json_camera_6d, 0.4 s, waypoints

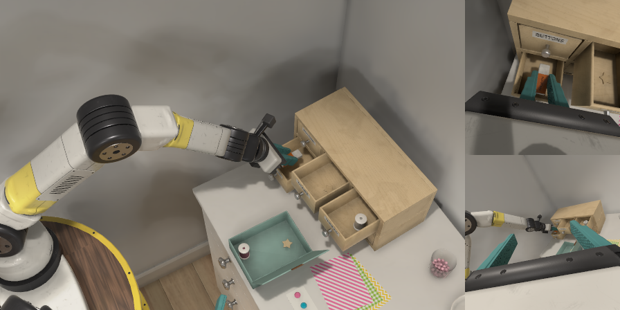R 36 279 1132, 21 -73 65, 92 37 11, 110. L 146 4 1696, 58 12 81, 51 72 -47, 21. Camera 2350, -5 -53 -85
{"right": {"position": [0.036, 0.279, 1.132], "rotation": [0.318, -0.580, -0.750, 0.924, 0.365, 0.110], "gripper": 0.110}, "left": {"position": [0.146, 0.004, 1.696], "rotation": [0.636, -0.684, -0.357, 0.509, 0.719, -0.473], "gripper": 0.021}}

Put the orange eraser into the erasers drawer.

{"right": {"position": [0.036, 0.279, 1.132], "rotation": [0.318, -0.580, -0.750, 0.925, 0.364, 0.110], "gripper": 0.110}, "left": {"position": [0.158, 0.016, 1.724], "rotation": [0.637, -0.684, -0.357, 0.508, 0.720, -0.473], "gripper": 0.013}}
